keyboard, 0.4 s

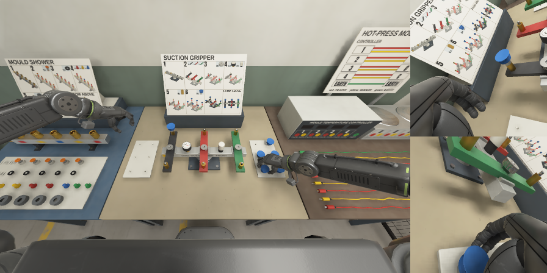R 283 608 276, 0 100 0, -71 0 71, 35, tips 12 15 104, 20 63 105, 5 63 105, -8 34 55, -18 33 50. L -330 422 378, 0 100 0, -64 0 -77, 40, tips 13 -13 105, 20 -66 106, 5 -66 106, -8 -33 56, -18 -33 50. Base. Head 0 52. Camera 644, 0 79 61, 100 0 0

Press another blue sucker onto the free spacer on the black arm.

R> x12 thumb 0 5 0 index 0 -3 0 middle 0 -6 0
